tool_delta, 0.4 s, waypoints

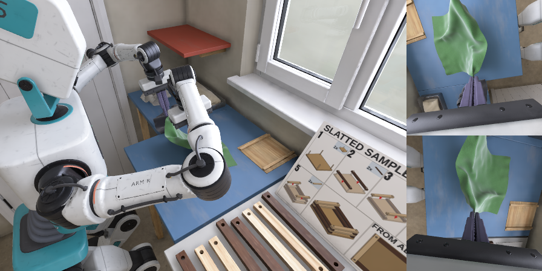R -25 533 609, 13 99 8, 86 -15 48, 2. L -156 533 807, 12 99 8, -87 15 -46, 2. Base. Camera 1452, 0 63 77, 100 1 0

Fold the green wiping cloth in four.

R482467467496500497498 L513527467504499495498 B500500500
